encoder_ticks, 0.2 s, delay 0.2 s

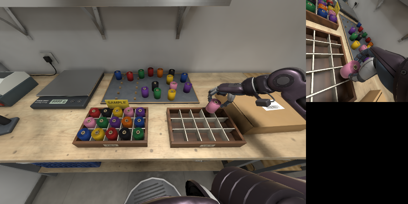R joints 120 108 -101 119 103 -69 -20, 349 -380 127, 8 4 -100, 86 51 9, 40, tips 13 13 104, 20 65 105, 5 66 105, -9 35 47, -18 35 43. Torso joints 640. Base. Camera 126 -25 461, 66 -18 -73, -27 -96 0
3408,3279,896,3397,3225,1259,1825,40,13,13,104,20,65,105,5,66,105,-9,35,47,-18,35,43,640,0,0,2048

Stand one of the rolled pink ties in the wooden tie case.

3393,3298,877,3425,3182,1299,1822,25,13,28,102,19,57,104,5,58,103,-9,35,47,-18,35,43,640,0,0,2048
